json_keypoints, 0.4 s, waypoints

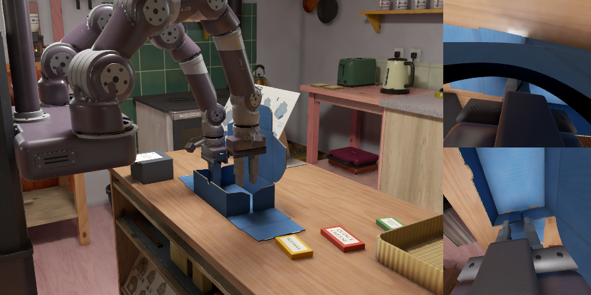R 451 -107 99, 1 0 -100, 100 -6 1, 30. L 474 113 19, 0 0 -100, -6 -100 0, 6. Base. Camera -184 -1110 516, 47 84 -26, 87 -49 -1
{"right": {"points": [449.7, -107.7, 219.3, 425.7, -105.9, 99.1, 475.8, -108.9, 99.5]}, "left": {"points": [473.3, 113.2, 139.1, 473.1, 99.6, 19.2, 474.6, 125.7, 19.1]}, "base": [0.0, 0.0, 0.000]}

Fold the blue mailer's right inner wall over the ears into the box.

{"right": {"points": [444.7, -144.1, 232.5, 434.0, -136.4, 112.8, 453.1, -143.1, 112.4]}, "left": {"points": [474.2, 126.8, 138.6, 473.6, 103.9, 20.3, 474.8, 123.8, 18.2]}, "base": [0.1, 0.0, 0.000]}
